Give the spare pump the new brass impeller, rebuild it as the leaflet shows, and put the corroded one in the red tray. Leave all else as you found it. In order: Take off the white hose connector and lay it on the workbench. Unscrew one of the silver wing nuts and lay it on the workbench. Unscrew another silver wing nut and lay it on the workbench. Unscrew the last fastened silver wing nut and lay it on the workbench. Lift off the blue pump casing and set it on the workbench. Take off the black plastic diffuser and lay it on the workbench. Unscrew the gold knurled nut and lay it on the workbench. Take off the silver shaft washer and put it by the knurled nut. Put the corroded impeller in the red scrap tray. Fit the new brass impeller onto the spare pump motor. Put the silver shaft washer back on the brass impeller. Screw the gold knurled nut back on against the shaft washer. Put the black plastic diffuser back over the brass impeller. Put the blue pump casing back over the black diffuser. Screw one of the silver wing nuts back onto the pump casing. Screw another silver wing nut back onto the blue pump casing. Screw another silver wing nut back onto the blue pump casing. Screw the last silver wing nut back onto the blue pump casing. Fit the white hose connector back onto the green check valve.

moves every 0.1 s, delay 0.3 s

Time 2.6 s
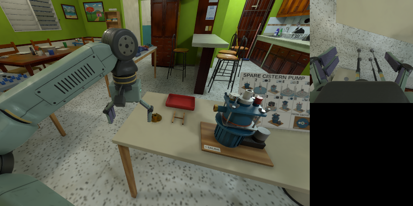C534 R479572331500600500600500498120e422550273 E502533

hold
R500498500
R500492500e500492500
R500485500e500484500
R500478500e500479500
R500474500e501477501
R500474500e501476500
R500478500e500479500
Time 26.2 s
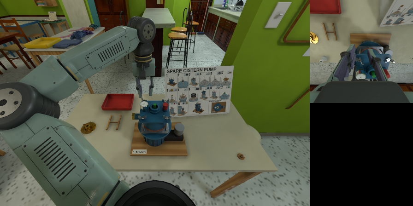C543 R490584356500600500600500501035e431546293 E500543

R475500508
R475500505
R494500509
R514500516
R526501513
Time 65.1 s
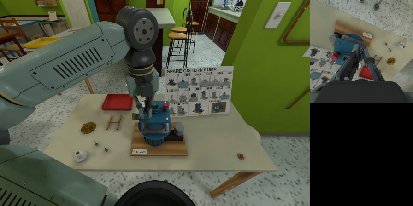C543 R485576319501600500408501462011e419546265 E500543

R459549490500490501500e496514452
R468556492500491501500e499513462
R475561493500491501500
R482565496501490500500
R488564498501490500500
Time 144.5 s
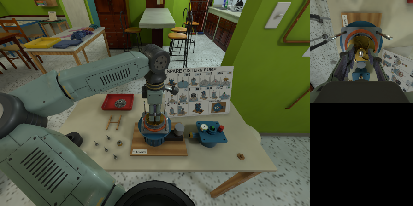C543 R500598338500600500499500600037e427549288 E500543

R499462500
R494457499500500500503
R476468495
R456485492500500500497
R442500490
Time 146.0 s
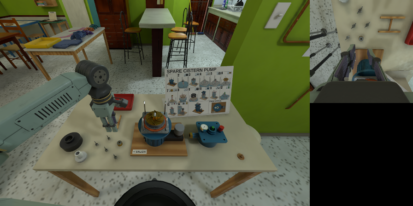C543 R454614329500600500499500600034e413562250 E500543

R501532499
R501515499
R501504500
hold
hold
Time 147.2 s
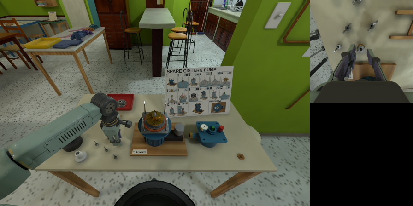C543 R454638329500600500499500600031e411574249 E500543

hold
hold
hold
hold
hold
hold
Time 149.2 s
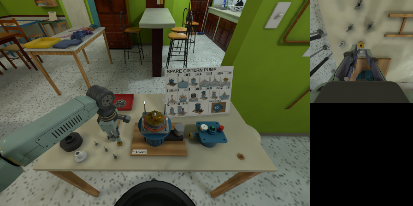C543 R454622329500600501499499600023e412564249 E500543

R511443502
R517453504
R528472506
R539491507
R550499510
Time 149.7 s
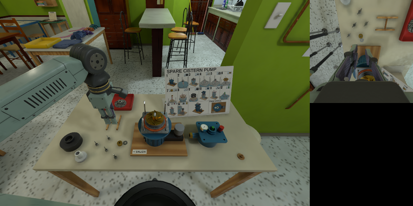C543 R458589330500600501499499600021e417548253 E500543

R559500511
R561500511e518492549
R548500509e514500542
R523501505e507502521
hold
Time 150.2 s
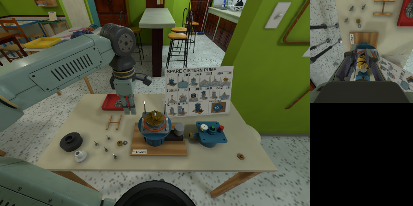C543 R483585335499600500499500600021e424540273 E500543

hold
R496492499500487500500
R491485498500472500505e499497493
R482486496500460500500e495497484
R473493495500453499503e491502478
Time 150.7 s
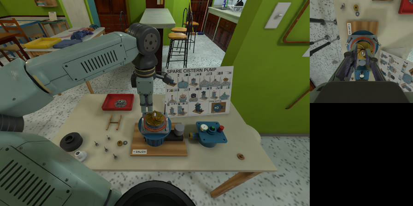C543 R492585337500600500497500600021e426539277 E500543

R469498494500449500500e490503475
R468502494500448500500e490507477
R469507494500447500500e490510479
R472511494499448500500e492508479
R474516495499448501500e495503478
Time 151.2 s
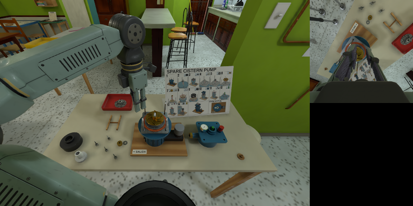C543 R480580334500600500425500566026e422541266 E500543

R477521496500448501503e494507481
R482524496500449500500e496504482
R486527497500449500504e499499483
R489529498500448501500e497505489
R493531498500448501500e496508494
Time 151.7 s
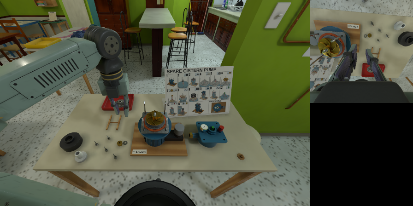C543 R466588331500600500403500474027e418545255 E500543

R495531499500448500500e494513497
R497532499500451500500e496510498
R499542500500465500500
R500552500500482500505
R500559500501493500500
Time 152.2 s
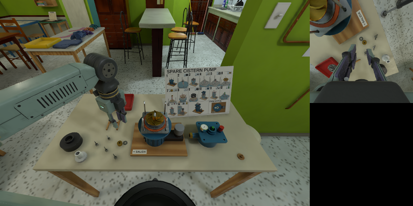C543 R461605330500600500468500405029e416549252 E500543

R500558500501498500500
R501545500501500500497
R501529500
R500514499
hold
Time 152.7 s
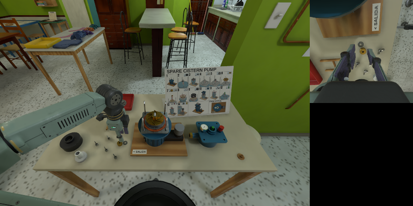C543 R461634330500600499493499400034e414559255 E500543

hold
hold
hold
hold
R500501501
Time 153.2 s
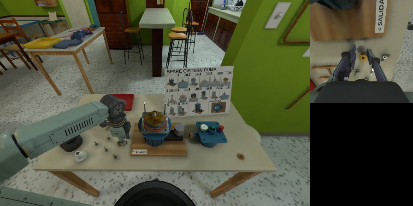C543 R461639330500600500492500400031e413560255 E500543

R500503501
R500504501
R500504501
R500505501
R500505500e499506501
R500505500
R499505500
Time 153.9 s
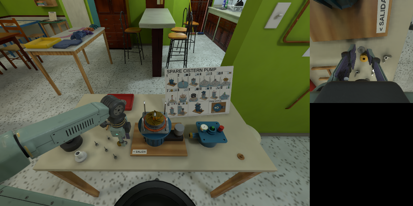C543 R461641330500600500492500400031e413561256 E500543

R500505500
R500504500
R500503500
hold
hold
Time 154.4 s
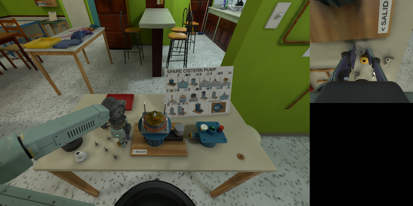C543 R461644330500600500492500400031e413563256 E500543

hold
hold
R500501500
hold
hold
R500502500500500500490
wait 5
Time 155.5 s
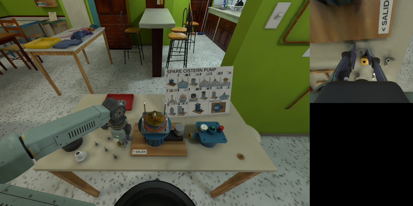C543 R461644330500600500492500400025e413564256 E500543

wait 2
R500491501
R500478501
R500460500
R500446500
R500439500
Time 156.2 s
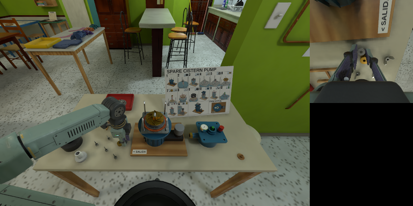C543 R461640331500600500492500400022e413561255 E500543

R500438500499503500500e507476494
R500445500499518500500e504487498
R502453501499534500500e501496502
R504458501499545500500
R507461502499550500500
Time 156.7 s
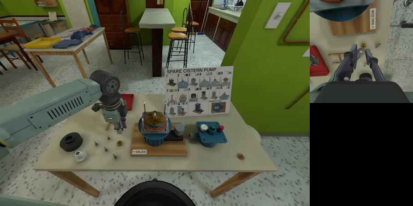C543 R461609331500600500482500402022e416549252 E500543

R511463503500553500500
R515465503500553500500
R521468504499553500500e507489521
R526472505499552500500
R531477506500552500500e509495531
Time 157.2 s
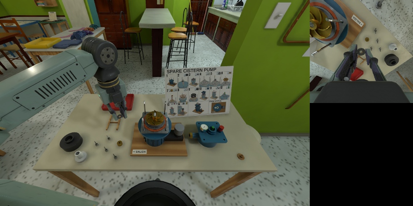C543 R466588331500600501411500455022e417550259 E500543

R533484507500552500500e511493530
R536490507500552500500e512497533
R538495506500551500500e513498533
R539501507500552499500e514499532
R537507507500552499500e514503532
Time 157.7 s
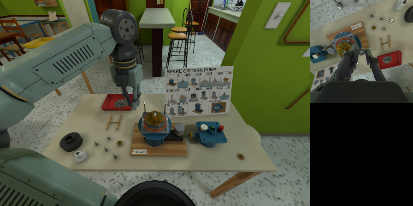C543 R482577335499600500413500549022e422546275 E500543

R528518505500551500500e509508524
R520528503500549500500e504517520
R510529502500529499500e499512507
R503525501500511499500e497501496
R499514500e497496493
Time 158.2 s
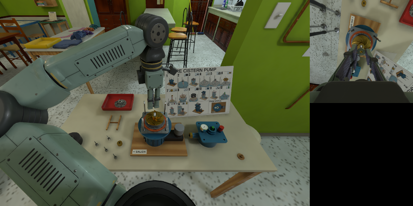C543 R499583338499600500490500599022e428548290 E500543

hold
hold
hold
R500501499
R500503500
R500505500
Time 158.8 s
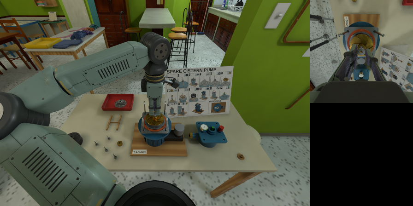C543 R500591338500600500500500600022e427549289 E500543

R500505500
R500505500
R500505500
R500505500
R500505500
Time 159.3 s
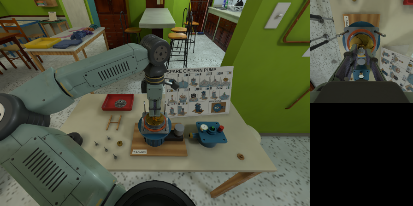C543 R500593338500600500499500600022e427550289 E500543

R500505500
R500505500
R500504500
hold
hold
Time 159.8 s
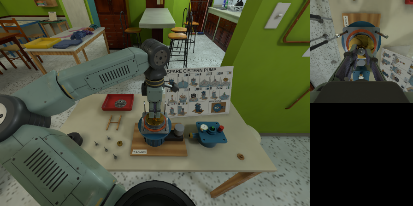C543 R500595338500600500499500600022e426551289 E500543

hold
R500500500500500500508
hold
hold
hold
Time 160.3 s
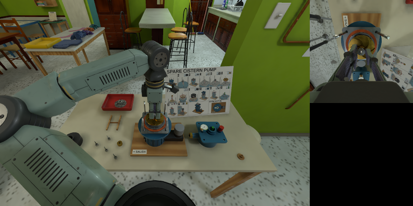C543 R500596338500600500499500600024e426551289 E500543

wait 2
R500489500
R499477500
R497466499
R490463498500500500505
R471475495
